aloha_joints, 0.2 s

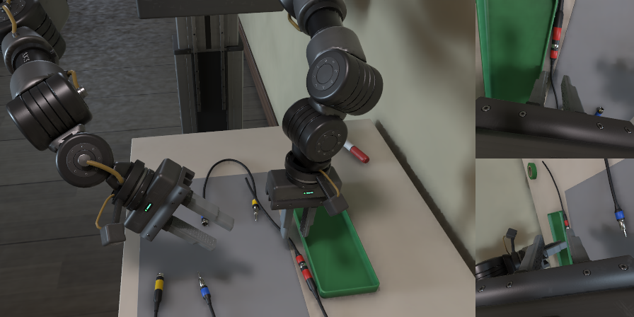R joints 76 16 -74 44 -49 25 127, 743 -56 143, 25 80 -54, 0 -56 -83, 38. L joints 90 -21 129 31 66 29 -105, 677 84 53, 3 -6 -100, 4 -100 6, 24. Torso joints 775. Camera 1175 -84 634, -77 11 -63, 14 99 0
[1.567, -0.367, 2.256, 0.546, 1.157, 0.502, -1.838, 0.21, 1.333, 0.283, -1.296, 0.772, -0.861, 0.433, 2.211, 0.35, 0.775]

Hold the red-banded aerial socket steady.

[1.532, -0.354, 2.278, 0.477, 1.131, 0.564, -1.814, 0.21, 1.331, 0.285, -1.295, 0.777, -0.861, 0.430, 2.212, 0.35, 0.775]
